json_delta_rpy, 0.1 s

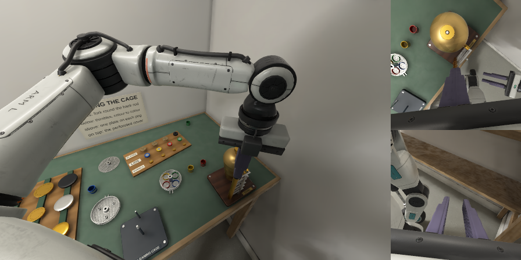R 242 -161 702, 13 88 -46, 99 -14 0, 30. L 398 0 1025, 1 0 -100, 9 -100 0, 0. Base. Camera 147 31 1362, 72 28 -64, 36 -93 0

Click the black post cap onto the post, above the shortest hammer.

{"left": {"position": {"x": 1.8, "y": 0.8, "z": 18.0}, "grip": 0.31}}
